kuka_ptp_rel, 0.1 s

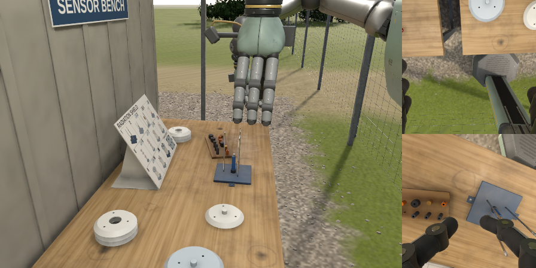R joints 114 39 -136 83 -70 26 6, 561 -367 281, -13 -4 -99, -53 85 4, 23, tips 0 -22 145, 23 102 129, 0 20 147, -23 103 129. L joints 156 51 -139 113 -84 36 -134, 447 352 496, 0 0 -100, 0 -100 0, 126, tips 0 76 145, 23 -74 147, 0 -74 147, -23 -74 147. Torso joints 939. Base. Camera 397 915 660, 25 -89 -38, -96 -27 0

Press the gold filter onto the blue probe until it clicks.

R: PTP_REL {A1 -2.56, A2 -0.98, A3 0.69, A4 -2.63, A5 -0.65, A6 -2.26, A7 -10.56}
R: GRIP(22.7)
L: PTP_REL {A1 0.05, A2 0.02, A3 0.06, A4 0.15, A5 0.00, A6 0.00, A7 0.15}
